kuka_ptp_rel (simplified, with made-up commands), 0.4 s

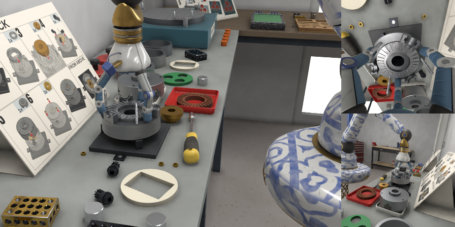R joints 8 28 11 99 -6 54 41, 532 6 83, 1 1 -100, 81 -58 0, 104, tips 0 -61 147, 52 30 147, -51 29 146. Torso joints 451. Base. Camera 264 733 426, 21 -88 -42, -97 -24 0

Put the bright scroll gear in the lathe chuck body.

PTP_REL {A1 -0.01, A2 -0.17, A3 0.02, A4 -0.14, A5 0.05, A6 0.31, A7 -0.01}
GRIP(104.7)
SET_thumb({thumb_x 0.0, thumb_y 0.9, thumb_z 0.1})
SET_index({index_x -1.1, index_y -0.6, index_z 0.1})
SET_middle({middle_x -0.4, middle_y 1.1, middle_z 1.1})
